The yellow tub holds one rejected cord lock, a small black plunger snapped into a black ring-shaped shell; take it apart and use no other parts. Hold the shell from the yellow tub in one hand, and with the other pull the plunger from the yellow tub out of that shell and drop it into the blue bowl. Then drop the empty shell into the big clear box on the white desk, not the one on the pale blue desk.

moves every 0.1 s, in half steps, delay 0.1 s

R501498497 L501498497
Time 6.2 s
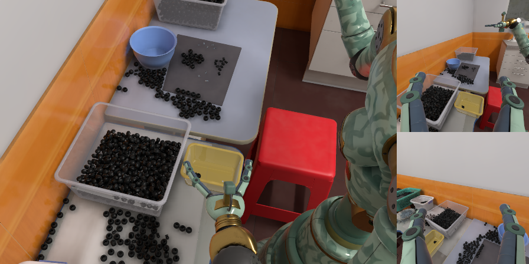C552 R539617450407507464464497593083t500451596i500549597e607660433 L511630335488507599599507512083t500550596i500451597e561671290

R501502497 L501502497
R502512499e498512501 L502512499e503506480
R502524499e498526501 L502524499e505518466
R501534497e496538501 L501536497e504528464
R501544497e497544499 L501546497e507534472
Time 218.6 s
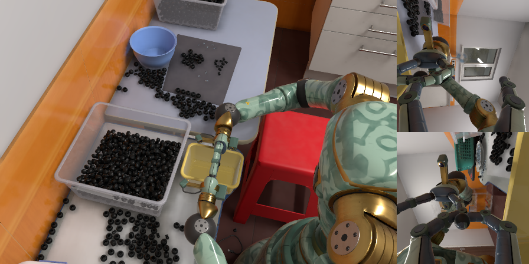C552 R514695374481499402500600499004t500494587i500508584e580697442 L514683375520484597497401485083t500550596i500452597e534696277

hold
Rt500522474i500474472 Li500489494
R502500506i500474470 L499498494
Rt500522475i500474469
L499498492
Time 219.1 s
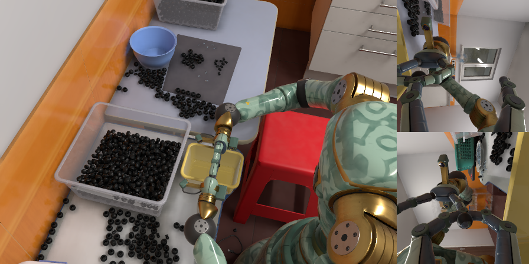C552 R514695374481499402500600499004t500495587i500509586e580697442 L514683375520484597496401485083t500550596i500449596e534696277

hold
Rt500522474
Ri500474468 Li500492495
Li500492496
hold
R504498509 L501500491
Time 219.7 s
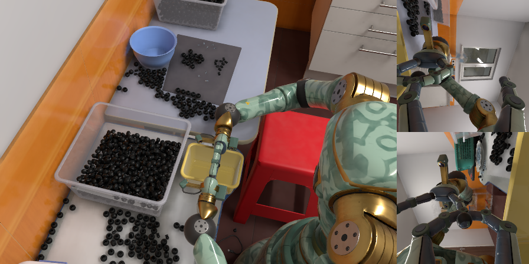C552 R514695374481499402500600499004t500495588i500509587e580697442 L514683375520484597496401484083t500550596i500449596e534696277

L500500489i500493496
R502498510 Li500492496
R503498512 L497500488i500492496
R504498514i500474468
R504500514t500523473
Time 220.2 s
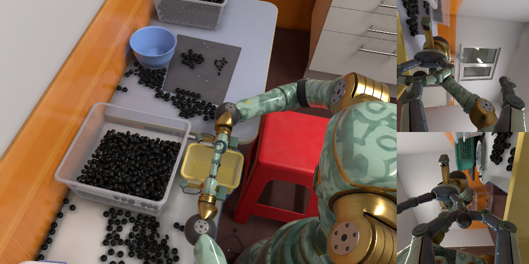C552 R514694374481499402500600499004t500495588i500509587e580697442 L514683375520484597496401484083t500550596i500451597e534696277

R502500514 L496500486
R502498514 L496500485i500490495
R503498516t500524471i500474466
L497500484
Li500489494
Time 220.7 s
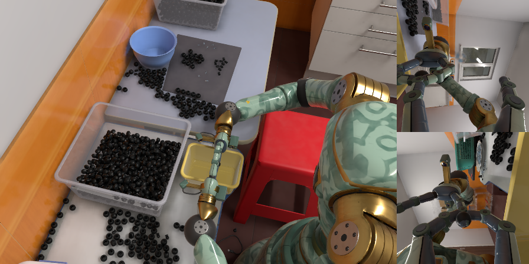C552 R514694375481499402500600499004t500494589i500508588e580697442 L514683375520483596496402483083t500550596i500453598e535697277

hold
Li500488493
Rt500525469i500473465 Li500487493
R503500516508502499500
R503498516518502497500 Li500487493
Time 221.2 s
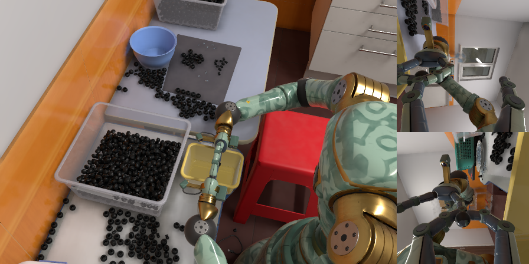C552 R514694375481499402500600499003t500494590i500508588e580697442 L514683375520482596496402483083t500550596i500453598e535697277

R503496516526500495500 Li500487493
R502496514530500494500 Li500486492
R502496514530502494500 Li500485492
R502496514531502495500t500525467i500474462 Li500484491
R502498514523500497500 Li500482491
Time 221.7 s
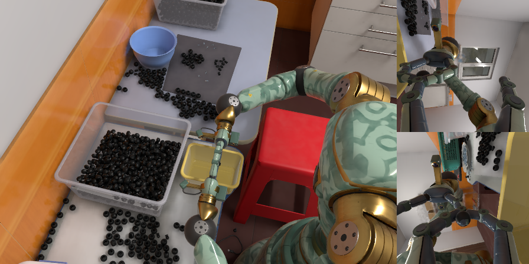C552 R514694375482521404504598520003t500494590i500508589e577689447 L514683374520482596496402483083t500550596i500455598e535697277

hold
Li500481490
Li500481490
Li500481489
R502498514507500501500 Li500480489
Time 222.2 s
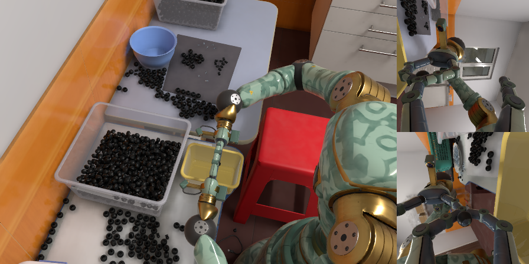C552 R514694375482529406506596529003t500495589i500508590e575687449 L514683375520482596496402482083t500550596i500454598e535697277

R502498514512500503500
R502498514517500504500 L497500482i500480488
R502498514517498504500t500524469i500472457 Li500480488
R503498516517498504500
R503500516517498504500 L495500483i500479487
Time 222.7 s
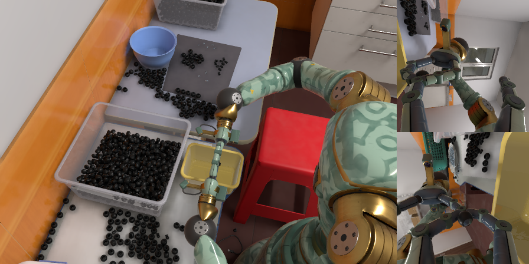C552 R514694375483537409503593537002t500494589i500507591e574685450 L514682374520482596496402482083t500550596i500453597e535697277

R503500516518498505500 Li500478487
R502498514519498505500t500525469i500473456 L496498480
R503498516519498503500 Li500477486
R503498516517496504500 Li500477486
R503498516514498503500 Li500476485
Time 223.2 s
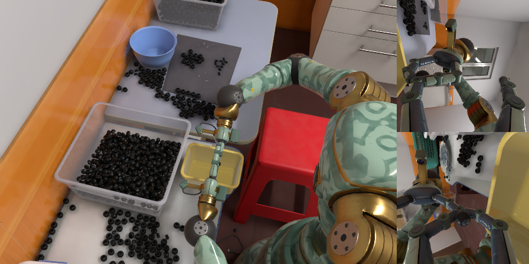C552 R514695375483547413498588548002t500492589i500505592e571683450 L514682374520481596496402482083t500550596i500453597e535697277

hold
R503498516504500500500
hold
hold
R503498516496502500500 L494502481
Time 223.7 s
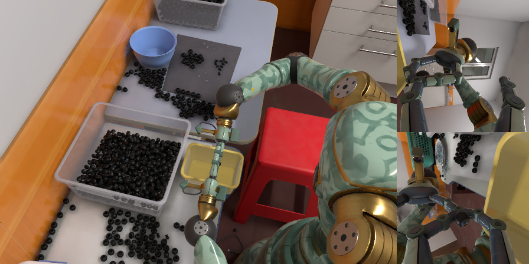C552 R514695375484552416496585553002t500491589i500504592e570682450 L514682374520481596496402481083t500550596i500454597e535697277

R503498516485504500500
R504500515478504499500
R503498518475504498500
R503498518474504496500
R503498518474504496500
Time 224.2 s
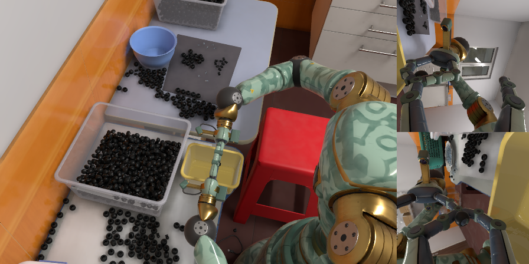C552 R514695375483538409499592539002t500491589i500503592e574685450 L514682374520481596496402481083t500550596i500452597e535697277

R503498518472504497500
R503498518472504497500
R502498519472504497500 L493504479
R502498519472504497500
R504498520472502497500
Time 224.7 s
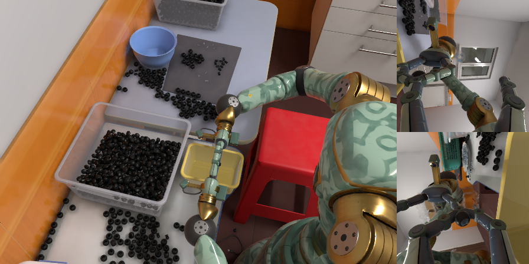C552 R514695375482515403503599515001t500492589i500504592e578691446 L514682374520481596496402481083t500550596i500449596e535697277

R504498520472502497500 L495504478i500481487
R502498521480502498500
Li500484488
Li500485489
R502498521498500501500
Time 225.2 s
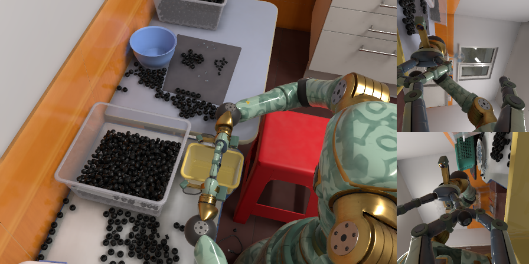C552 R515694375481497402506600496000t500494589i500505592e581697442 L514682374520481596496402481083t500550596i500447596e535697277

Li500486489
Li500486489
Li500487489
R502500521508502499500 Li500487489
R502500521520502500500 Li500488489
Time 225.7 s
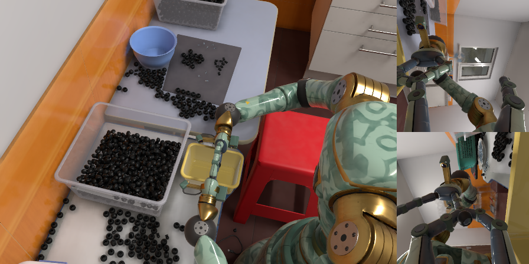C552 R515694375482496402505600495000t500494589i500505592e581697442 L514682374520481596496402482083t500550596i500448596e535697277

R502498521526502504500 Li500488489
R502498521528500505500 Li500489489
R502500521530500504500 Li500490490
R502500519529500503500 L493500479
R502496521529500503500 Li500490491
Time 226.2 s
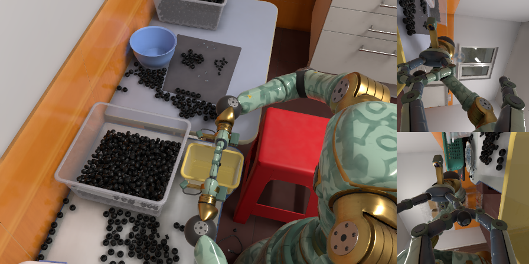C552 R515694375482513403503599513000t500494589i500505592e578691447 L514682374520481596496402481083t500550596i500450597e535697277

R502498499491500499500 L502500499500500500500t500499500i500491492
hold
Rt500523472i500473455 L502502495i500496496
Ri500472455 Li500499499
Rt500521473 Li500501500
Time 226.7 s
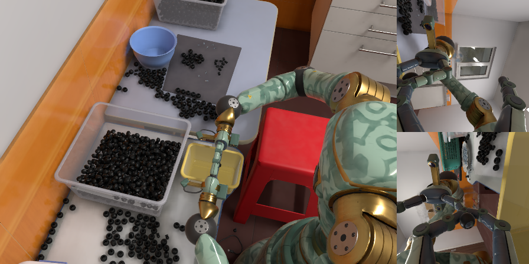C552 R515695374482518403503598517000t500497587i500508592e577691447 L515681375520479596495402480083t500549596i500444591e536698278

R502496506 L499502492t500501500i500500501
R503496507 L499502492494500502500i500501501
R501496508500502500500 L498502490492498501500i500501501
R501498508 L497500488490498502500i500501501
R502498510 L497500488491500504500i500501501
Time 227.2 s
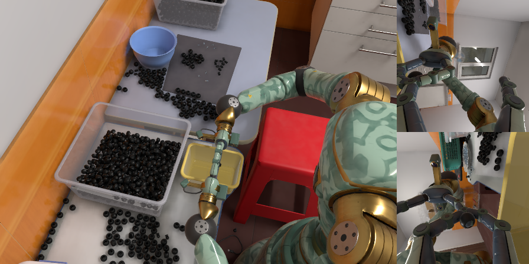C552 R514694374482517403503599517000t500497587i500507592e578691447 L515682375520481596496402482083t500550596i500448595e535697278

Rt500522472 L496500486491500504500i500501501
R503500512500502500500 L496500486488498503500
R502500514 L496498485488498503500
R503500516 L493498483488498503500i500499499
R503502516 L493498483488500503500
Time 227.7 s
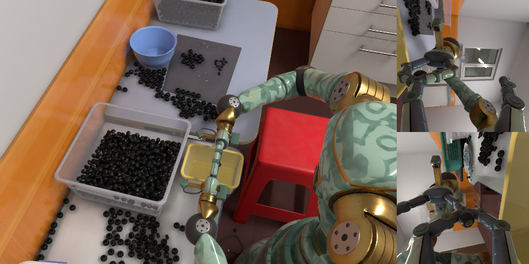C552 R514694374481516403503599516000t500496588i500507592e578691447 L515682375520486597497401486083t500550596i500451597e534695276

R503502516502502499500t500523470i500473454 L494498481488500503500
hold
L494498481491498504500i500496498
Li500495498
hold
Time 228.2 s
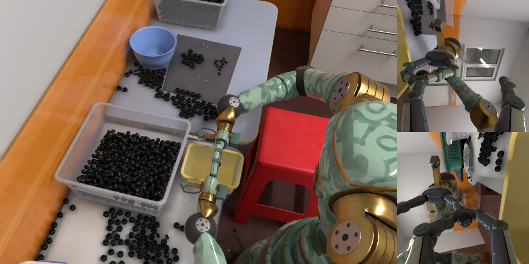C552 R514694374480516403503599516000t500495589i500505592e578691447 L514682375520488597497401488083t500550596i500453598e533694276

R503502518497500499500 Li500495497
R503502518489502496500 Li500494497
R503502518483502492500
R503502518481502491500 L493500479i500494497
R503502518479502492500
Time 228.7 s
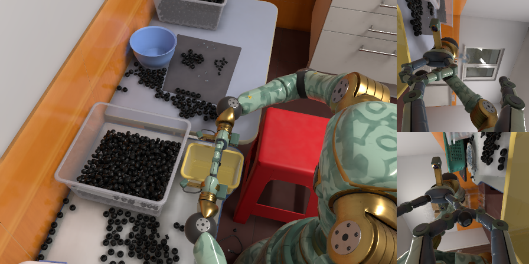C552 R514694375481510402506599509000t500495589i500505592e579692445 L514682375520488597497401488083t500550596i500452598e533694276

R503502518479502492500 Li500494496
R504502520483500492500
R504502520491500495500 L493500479
hold
hold
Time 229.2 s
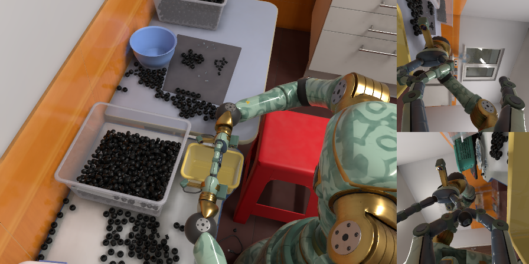C552 R514694375481497402512599494000t500495590i500506593e581696442 L514682375520488597497401488083t500550596i500451597e533694276

R503500518512502503500
R503498518525502507500
R503498518530500509500
R503498518530498509500 Li500495496
R503498518532498508500
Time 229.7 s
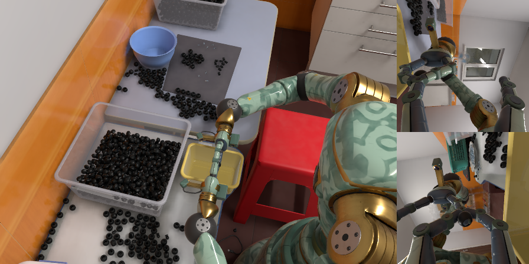C552 R514694374481509402508599508000t500495589i500505592e579693445 L515682375520488597497401488083t500550596i500452597e533694276

R503498518532498508500 L494500481
R503498518532498508500 Li500492495
R503498516533498510500 Li500490495
R503498516534496509500
R503498516531496506500 Li500488494
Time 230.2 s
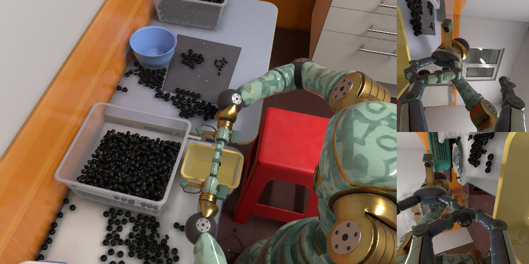C552 R514694375481534408499594535000t500494589i500504592e574685449 L515682375520488597497401488083t500550596i500455598e533694276

R504498515519498505500 Li500486494
Li500484493
R504500514504500500500 Li500483493
Li500482492
Rt500525469i500477455 Li500481491
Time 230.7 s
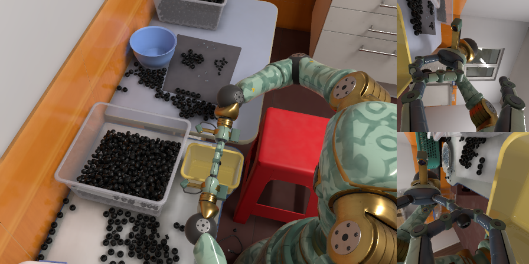C552 R514694375482546413495588547000t500493589i500503592e572683450 L515682374520488597497401488082t500550596i500456598e533694276

R510496509499500498500t500503497i500501496
R505498502488502497500t500499499 Li500495497
R502500499476504495500 Li500500501
R502500499471506493500 Li500504503
R502500499471506493500t500509494i500484487 L502498499i500507504
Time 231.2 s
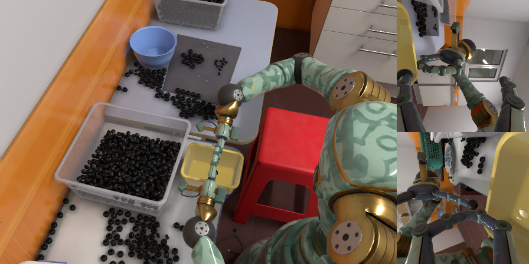C552 R514694377482539410498592540000t500497584i500505587e575683451 L513683372519492598498400492083t500550596i500438590e533692273

R503502501468504492500t500516484i500476471 Li500508504
R503502501468502492500t500517484i500476471 Li500508504
R502500499470502491500t500512489i500482483 Li500507503
R502500499470502491500t500507493i500487489 Li500506503
R502500499470502491500t500504496i500492494 L501498497
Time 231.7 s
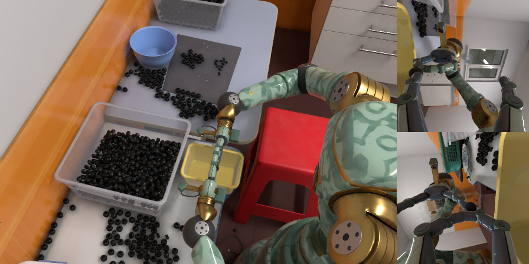C552 R515694377480514403507599513000t500498585i500503586e579690447 L513683372519492598498400492083t500550596i500448595e532691273

R502500499471500493500t500501498i500496497 Li500504502
R502500499481500495500t500501498i500497497
Ri500497497
Ri500497497
hold
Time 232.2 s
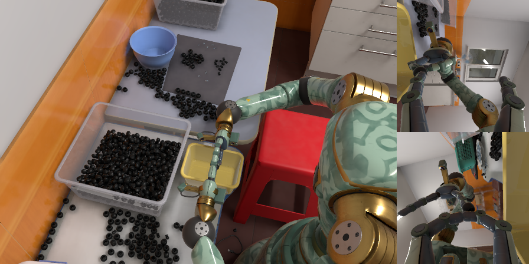C552 R515694377480496402513599493000t500496584i500503585e582696443 L513682372519492598498400492083t500550596i500451597e533691273

Rt500501499i500497498
R502498499501500502500 L503498501502500499500
R503496501 L503498501504500500500
R502496504503500503500 L503498501506500499500i500501500
R502494506503500503500 L502496504508500499500
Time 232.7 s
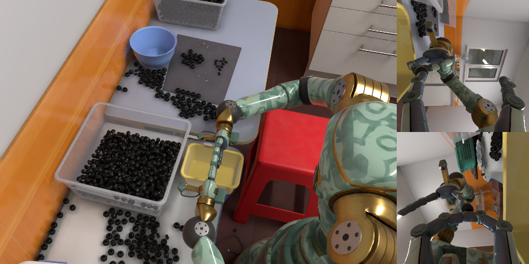C552 R515694377480496402512599493000t500496583i500504585e582696443 L513682372519491598498400491083t500550596i500452597e533692274

R502492510502500506500 L500494504510500498500
R503490512502500506500 L500494504512500497500i500499500
R503490512502500506500 L501494506514500496500
R503490512502500506500 L502494506514500496500i500498499
R503490512505500507500 L502494506514500498500
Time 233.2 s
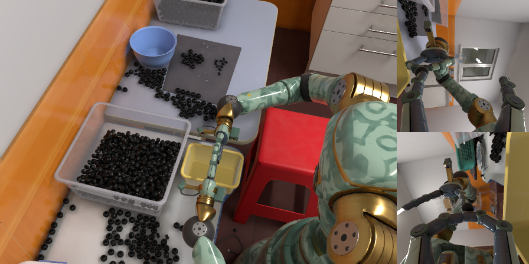C552 R515692380480498402508600496000t500496583i500504585e582694445 L513681373519481596496402481083t500550596i500452597e535697277

R503490512505500507500 L501494506514500498500
R503490512503500507500 L501494506514500498500e516528528
R503490512502500506500 L501494506514500496500
R502492510502500506500i500498498 L502496506512500497500
R501494508 L502496506508500499500
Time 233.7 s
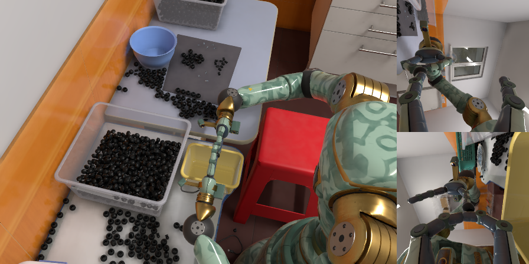C552 R515690384480500402502600499000t500496583i500504585e583692447 L513680375518468593494405469083t500550596i500451596e539703283

R502494506501500502500 L503498501506500499500e509512516
R502496504501500502500i500497498 L502498499e511512515
R502498504 L502498499502500499500e507508510
R502498506 Li500500501e500502504
R505498511
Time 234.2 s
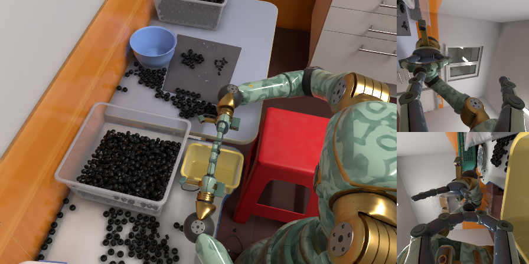C552 R515689386480500402500600500000t500496583i500504585e584691447 L513679376518463591493407464083t500550596i500450596e542706286

R507498517 L502498499
R506498519
R506498519 Li500501500
R505498511 Li500501500
R503498503
